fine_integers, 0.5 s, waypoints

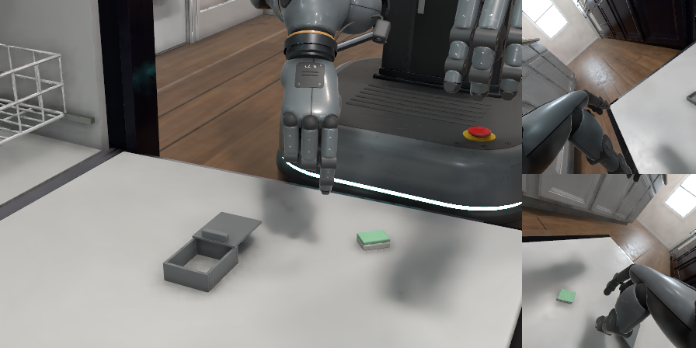R 429 -21 105, 0 2 -100, 94 35 1, 25, tips 17 17 124, 26 74 125, 6 44 75, -13 41 67. L 513 166 291, 0 0 -100, -100 0 0, 96, tips 17 13 122, 29 -106 123, 6 -107 125, -18 -107 121. Camera 1179 274 473, -81 -40 -42, -45 89 2
42879,-2120,10471,-17779,-25708,-278,2481,1703,1746,12376,2595,7361,12503,560,4392,7511,-1314,4057,6667,51255,16571,29107,-22214,22212,3,9600,1684,1265,12195,2906,-10600,12348,560,-10692,12459,-1799,-10702,12099

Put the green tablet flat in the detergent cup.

41350,4412,5150,-16495,-26462,-390,2452,1697,1798,12374,2616,7388,12508,560,4392,7582,-1289,3974,6671,51256,16562,29113,-22214,22215,0,9600,1684,1265,12195,2906,-10600,12348,560,-10692,12459,-1799,-10702,12099
